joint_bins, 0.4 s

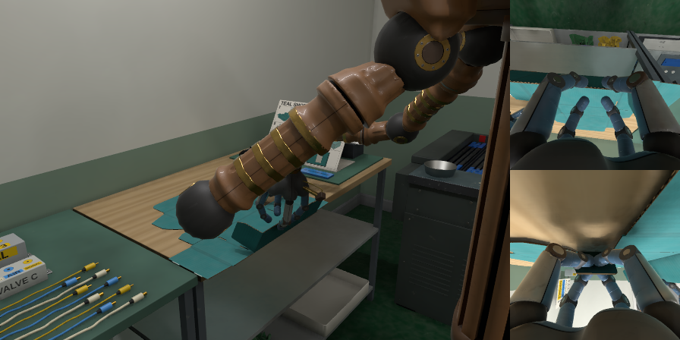R joints 48 47 -71 66 90 -77 -129, 753 -209 43, 4 72 -69, -69 52 51, 8, tips 0 -15 167, 12 -3 168, -1 12 168, -13 0 167. L joints 43 53 -106 126 36 -93 40, 511 12 94, 27 -10 -96, -68 68 -26, 42, tips 0 31 178, 31 0 179, 0 -31 179, -31 0 179. Torso joints 463. Base. Camera -147 939 642, 59 -73 -33, -78 -62 -1

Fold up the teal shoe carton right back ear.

128 128 128 127 128 128 128 0 128 128 128 128 128 128 128 128 128 128 128 128 108 139 162 104 175 112 112 74 128 133 128 133 128 128 128 123 128 123 128 128 128 128 128 128
